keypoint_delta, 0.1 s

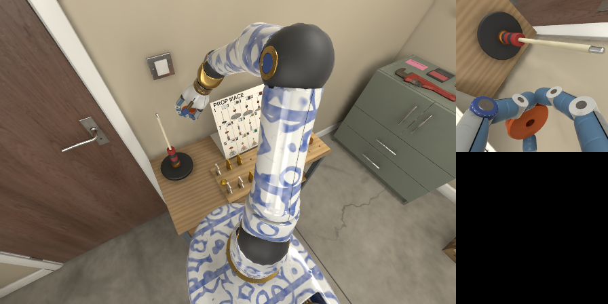R -159 521 549, -51 85 12, -54 -43 72, 36, tips 0 -3 143, 9 7 147, -57 29 148. Base. Head -29 54. Camera 867, 0 81 58, 100 0 0

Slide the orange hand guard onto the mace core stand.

R454464499490492511506505489t500508496i500498500m518490501 B500500500 E500500
